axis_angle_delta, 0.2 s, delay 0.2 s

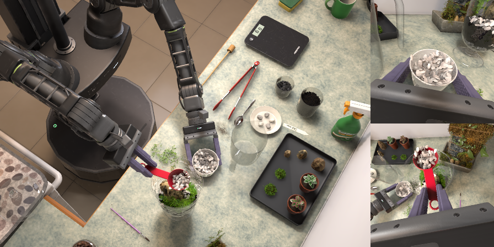R 645 -302 1217, 59 10 -80, 22 -97 4, 21. L 723 -113 936, 66 -63 -41, -70 -72 -1, 87. Camera 959 -575 2375, -24 35 -91, 83 56 -1

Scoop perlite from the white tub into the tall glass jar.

right position: 0.5 -1.4 -0.2; rotation: -0.63 -0.24 0.74 12.5; gripper: 0.0
left position: 0.0 0.0 0.0; rotation: -0.94 0.33 -0.03 0.5; gripper: 10.6
